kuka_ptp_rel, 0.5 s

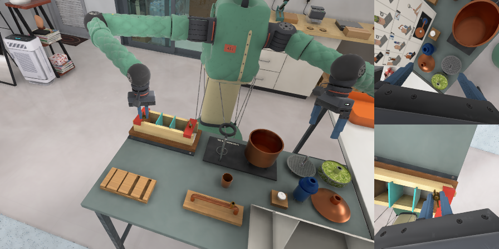R joints 107 76 -109 120 -88 85 29, 630 -442 901, 1 0 -100, 26 -97 0, 17. L joints 77 51 -59 115 -106 101 -27, 756 247 1043, 34 -2 -94, -94 -11 -34, 110. Torso joints 566. Base. Camera 1319 -223 1525, -73 -2 -69, -8 99 6

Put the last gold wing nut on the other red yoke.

R: PTP_REL {A1 -0.34, A2 5.68, A3 0.93, A4 4.09, A5 -1.07, A6 1.73, A7 -9.06}
R: GRIP(0.0)
L: PTP_REL {A1 -0.09, A2 -0.02, A3 -0.05, A4 -0.21, A5 -0.05, A6 -0.12, A7 -0.16}
